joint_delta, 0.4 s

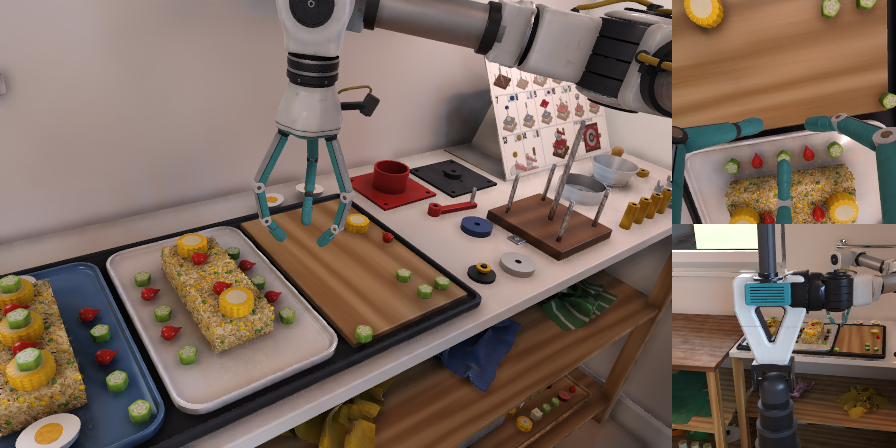R joints 88 50 -79 92 -95 96 88, 565 -220 93, -1 0 -100, -69 72 1, 48, tips 0 -30 199, 27 15 200, -26 15 200. Torso joints 278. Camera 112 162 458, 61 -60 -51, -66 -75 9

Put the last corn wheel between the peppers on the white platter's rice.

R495569488357493466290501t500500500i500500500m500500500 T499
